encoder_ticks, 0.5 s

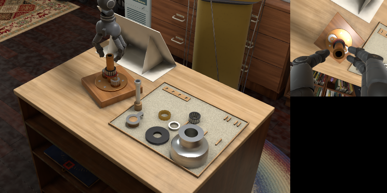R joints 107 68 -120 114 -75 -1 51, 630 -489 197, 0 -1 -100, 12 99 -1, 53, tips 0 -38 176, 15 37 178, -15 37 178. Torso joints 831. Base. Camera 2101 -10 1175, -77 -16 -62, -21 98 0
3266,2817,682,3344,1199,2042,2632,53,0,-38,176,15,37,178,-15,37,178,831,0,0,2048

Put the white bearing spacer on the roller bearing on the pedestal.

3348,2740,673,3339,1168,2124,2530,53,0,-38,176,15,37,178,-15,37,178,832,0,0,2048
